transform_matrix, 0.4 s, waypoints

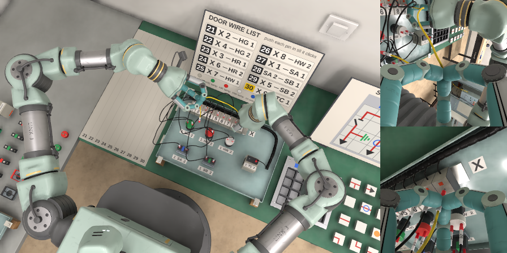R 558 -136 95, 0 16 -99, -86 -51 -8, 0, tips 0 -10 132, 4 2 131, -8 4 132. L 503 7 312, 1 -85 -53, 58 -43 69, 0, tips 0 6 134, 6 -4 134, -6 -3 134. Base. Camera 191 -98 1196, 24 11 -96, 41 -91 0
right matrix: 0.512 -0.859 -0.004 0.558 -0.847 -0.506 0.163 -0.136 -0.142 -0.080 -0.987 0.095; gripper: 0.000; thumb: 0.000 -0.010 0.132; index: 0.004 0.002 0.131; middle: -0.008 0.004 0.132
left matrix: 0.814 0.581 0.011 0.503 0.317 -0.428 -0.847 0.007 -0.487 0.693 -0.532 0.312; gripper: 0.000; thumb: 0.000 0.006 0.134; index: 0.006 -0.004 0.134; middle: -0.006 -0.003 0.134
base: 0.000 0.000 0.000

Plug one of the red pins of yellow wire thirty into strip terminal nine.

right matrix: 0.510 -0.860 -0.014 0.557 -0.848 -0.506 0.158 -0.137 -0.143 -0.069 -0.987 0.077; gripper: 0.011; thumb: 0.000 0.007 0.117; index: -0.016 -0.009 0.109; middle: 0.015 -0.009 0.109
left matrix: 0.813 0.582 0.011 0.503 0.317 -0.428 -0.846 0.007 -0.488 0.692 -0.533 0.312; thumb: 0.000 0.001 0.130; index: 0.001 0.000 0.129; middle: 0.001 0.000 0.129
